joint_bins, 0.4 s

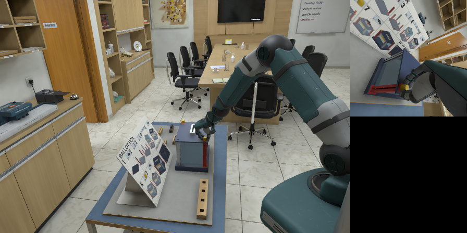R joints -2 42 102 -5 -31, 675 21 219, 14 -31 -94, 89 45 -2, 18, tips 15 30 125, 22 62 127, 5 63 124. Torso joints 817. Base. Camera -196 587 807, 83 -39 -41, -44 -90 -4

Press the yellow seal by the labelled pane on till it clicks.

128 127 128 129 128 84 128 127 128 127 130 127 128 130 129 128 128 128 128
